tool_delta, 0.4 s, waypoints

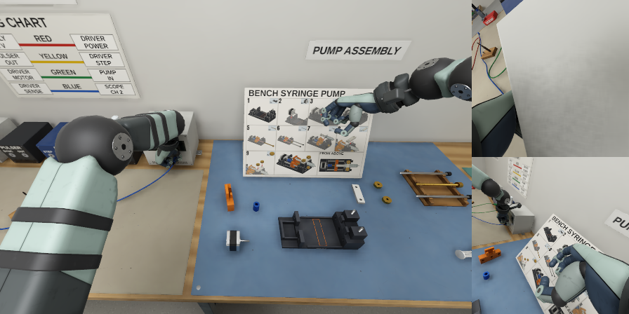R 235 313 407, -40 90 -19, -43 0 90, 12, tips 14 22 90, 15 57 92, 5 37 62, -9 33 55. L -215 532 503, 37 90 23, 90 -41 13, 0, tips 13 -30 89, 15 -47 91, 6 -38 52, -8 -36 47. Base. Head 0 45. Camera 570, 0 71 71, 100 0 0

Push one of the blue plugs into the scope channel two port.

R499502501500500500499t500500501i500501500m500500500r500500500 L512503502500501500500t506474481i507525477m500500500r500500500 B500499500
